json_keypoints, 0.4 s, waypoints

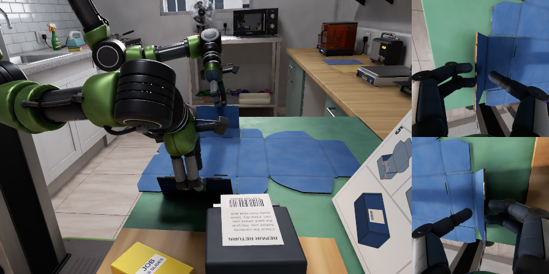R 568 -246 62, 19 26 -95, 4 -97 -25, 22, tips 0 -22 129, 12 21 130, -12 13 125. L 575 204 61, 18 -26 -95, -7 -96 25, 22, tips 0 22 130, 12 -21 131, -12 -13 124. Base. Camera 655 -733 351, -13 91 -38, 99 12 -5
{"right": {"points": [545.8, -277.2, 175.9, 567.5, -226.3, 67.4, 569.3, -266.5, 56.8], "thumb": [0.0, -21.7, 129.1], "index": [11.5, 21.1, 130.4], "middle": [-11.5, 12.8, 124.6]}, "left": {"points": [553.7, 235.1, 174.6, 573.5, 183.5, 66.0, 576.4, 223.8, 55.4], "thumb": [0.0, 22.0, 129.9], "index": [11.5, -20.6, 130.8], "middle": [-11.5, -13.1, 124.2]}, "base": [0.0, 0.0, 0.000]}

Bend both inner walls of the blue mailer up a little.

{"right": {"points": [545.5, -263.1, 182.6, 566.2, -203.9, 78.3, 568.4, -243.0, 64.7], "thumb": [0.0, -21.6, 129.0], "index": [11.5, 20.6, 130.5], "middle": [-11.5, 13.3, 129.6]}, "left": {"points": [551.9, 220.7, 181.2, 571.0, 160.6, 77.1, 573.9, 199.2, 63.4], "thumb": [0.0, 22.4, 129.2], "index": [11.5, -20.6, 130.9], "middle": [-11.5, -11.5, 127.4]}, "base": [0.0, 0.1, 0.000]}
